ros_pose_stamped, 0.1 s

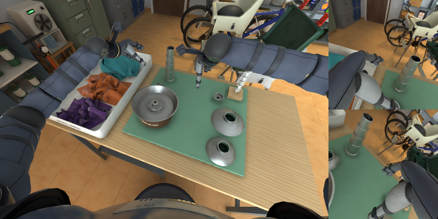R 593 -121 222, 0 0 -100, 100 -9 0, 95, tips 15 -8 124, 24 102 125, 6 102 125, -10 40 66, -22 39 59. L 700 137 247, 21 -69 -69, -97 -25 -5, 96, tips 15 12 123, 23 -106 124, 6 -106 125, -10 -40 66, -21 -39 60. Base. Camera 122 4 626, 58 3 -82, 5 -100 0
right_pose: {position: {x: 0.5929, y: -0.1207, z: 0.2221}, orientation: {x: -0.737, y: -0.676, z: -0.003, w: 0.001}}
right_gripper: {position: 0.0948}
right_thumb: {thumb_x: 0.0149, thumb_y: -0.0081, thumb_z: 0.1243}
right_index: {index_x: 0.0238, index_y: 0.1017, index_z: 0.1255}
right_middle: {middle_x: 0.0064, middle_y: 0.1017, middle_z: 0.1253}
right_ring: {ring_x: -0.0096, ring_y: 0.0404, ring_z: 0.0660}
right_little: {little_x: -0.0217, little_y: 0.0393, little_z: 0.0592}
left_pose: {position: {x: 0.6999, y: 0.1372, z: 0.2466}, orientation: {x: 0.719, y: -0.572, z: 0.325, w: 0.222}}
left_gripper: {position: 0.0960}
left_thumb: {thumb_x: 0.0151, thumb_y: 0.0123, thumb_z: 0.1230}
left_index: {index_x: 0.0232, index_y: -0.1056, index_z: 0.1243}
left_middle: {middle_x: 0.0061, middle_y: -0.1062, middle_z: 0.1253}
left_ring: {ring_x: -0.0098, ring_y: -0.0401, ring_z: 0.0661}
left_little: {little_x: -0.0214, little_y: -0.0386, little_z: 0.0597}
base: {forward: 0.0000, left: 0.0000, turn_left: 0.000}

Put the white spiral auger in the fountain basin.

right_pose: {position: {x: 0.6103, y: -0.1692, z: 0.2399}, orientation: {x: -0.767, y: -0.641, z: -0.001, w: 0.000}}
right_gripper: {position: 0.0946}
right_thumb: {thumb_x: 0.0150, thumb_y: -0.0085, thumb_z: 0.1244}
right_index: {index_x: 0.0237, index_y: 0.1017, index_z: 0.1255}
right_middle: {middle_x: 0.0063, middle_y: 0.1019, middle_z: 0.1253}
right_ring: {ring_x: -0.0096, ring_y: 0.0404, ring_z: 0.0656}
right_little: {little_x: -0.0215, little_y: 0.0393, little_z: 0.0589}
left_pose: {position: {x: 0.7239, y: 0.1234, z: 0.2240}, orientation: {x: 0.707, y: -0.534, z: 0.385, w: 0.259}}
left_thumb: {thumb_x: 0.0151, thumb_y: 0.0120, thumb_z: 0.1231}
left_index: {index_x: 0.0226, index_y: -0.1057, index_z: 0.1242}
left_ring: {ring_x: -0.0099, ring_y: -0.0401, ring_z: 0.0659}
left_little: {little_x: -0.0213, little_y: -0.0388, little_z: 0.0594}
